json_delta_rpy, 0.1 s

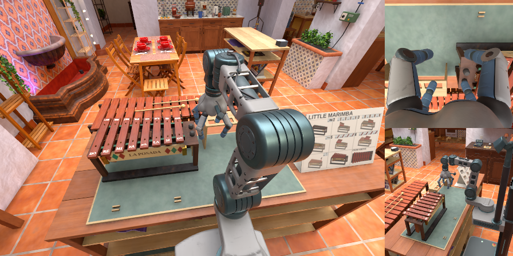R 481 16 286, 0 0 -100, 71 71 0, 99, tips 0 -59 157, 59 0 157, 0 59 158, -59 0 158. Base. Head -8 43. Camera 22 152 723, 73 -10 -68, -14 -99 0

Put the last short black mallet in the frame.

{"arm": {"position": {"x": -14.5, "y": -18.6, "z": 0.0}}}
